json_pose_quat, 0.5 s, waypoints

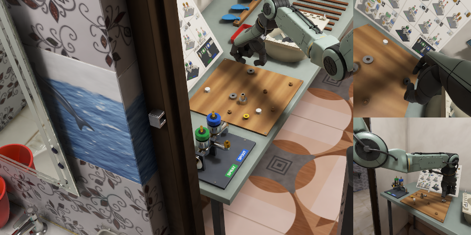R 552 400 36, -7 -14 -99, 42 90 -15, 18, tips 22 30 128, 23 82 130, 8 53 90, -13 49 80. Camera -1084 283 1347, 71 18 -68, 15 -98 -10
{"arm": {"position": [0.552, 0.400, 0.036], "rotation": [0.018, -0.215, -0.974, 0.074], "gripper": 0.018, "thumb": [0.022, 0.030, 0.128], "index": [0.023, 0.082, 0.130], "middle": [0.008, 0.053, 0.090], "ring": [-0.013, 0.049, 0.080]}}

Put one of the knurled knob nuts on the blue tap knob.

{"arm": {"position": [0.552, 0.401, -0.001], "rotation": [0.015, -0.215, -0.974, 0.073], "gripper": 0.019, "middle": [0.008, 0.053, 0.089]}}
